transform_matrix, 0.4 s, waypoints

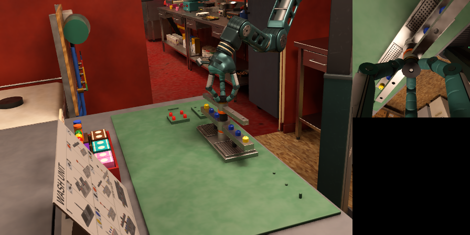R 174 535 1067, 0 0 -100, -53 -85 0, 27, tips 0 -22 152, 19 11 151, -19 11 152. Base. Camera -399 1629 1487, 54 -76 -37, -83 -55 -9
matrix: 0.851 -0.526 0.002 0.174 -0.526 -0.851 0.002 0.535 0.001 -0.003 -1.000 1.067; gripper: 0.027; thumb: 0.000 -0.022 0.152; index: 0.019 0.011 0.151; middle: -0.019 0.011 0.152
base: 0.000 0.000 0.000

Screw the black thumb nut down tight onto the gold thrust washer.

matrix: 0.182 -0.983 0.001 0.174 -0.983 -0.182 0.001 0.534 -0.001 -0.001 -1.000 1.066; gripper: 0.012; thumb: 0.000 -0.012 0.148; index: 0.005 0.003 0.144; middle: -0.006 0.004 0.146
base: 0.000 0.000 -0.001
